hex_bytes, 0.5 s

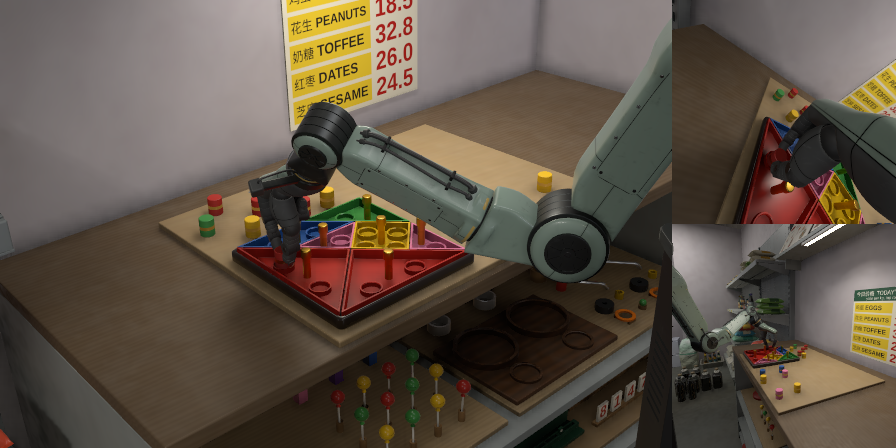R -110 665 1206, -2 100 4, -45 -4 89, 11, tips 20 34 149, 21 74 150, 8 53 80, -13 50 72. Base. Camera 726, -2 46 89, 100 4 0

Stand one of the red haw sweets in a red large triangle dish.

802800813800800800E137F279F8107F485E810800800800800800800800800800
